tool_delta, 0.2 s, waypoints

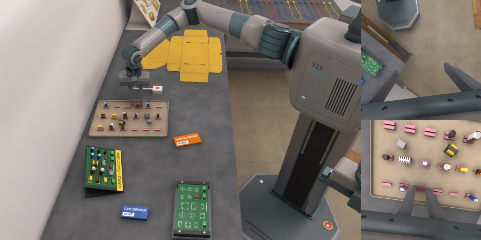R -196 959 1140, 0 100 0, -100 0 -1, 29. L 348 629 338, 0 100 0, 73 0 -69, 128. Base. Camera 992, 0 68 73, 100 -1 0

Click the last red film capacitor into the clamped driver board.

R500499503500500499471 L500500500 B500500500
